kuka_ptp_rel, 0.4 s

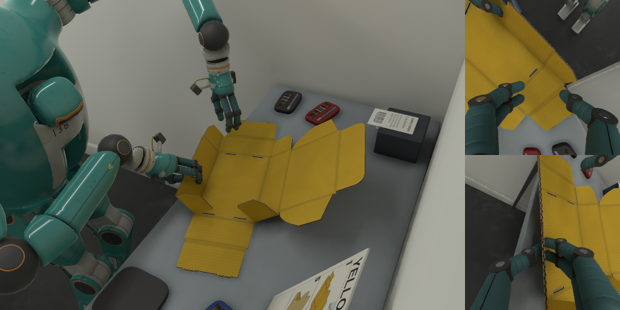R joints 53 43 -64 121 24 -63 83, 443 -8 36, 53 44 -73, 82 -4 58, 0, tips 0 -6 143, 12 8 145, -12 8 145. L joints 103 59 -103 99 101 -55 4, 494 163 91, 7 -15 -99, -62 77 -16, 55, tips 0 36 145, 12 -36 146, -12 -37 146. Torso joints 474. Base. Camera 741 -689 759, -20 72 -67, 98 20 -8

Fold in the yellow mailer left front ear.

R: PTP_REL {A1 -0.03, A2 0.11, A3 0.03, A4 -0.07, A5 0.10, A6 0.20, A7 -0.06}
L: PTP_REL {A1 -1.42, A2 8.50, A3 -1.73, A4 7.84, A5 -3.98, A6 4.39, A7 15.27}
L: GRIP(47.8)
L: SET_thumb({thumb_x 0.0, thumb_y 2.7, thumb_z 0.1})
L: SET_index({index_x 0.0, index_y 0.3, index_z 0.1})
L: SET_middle({middle_x 0.0, middle_y 1.5, middle_z 0.1})
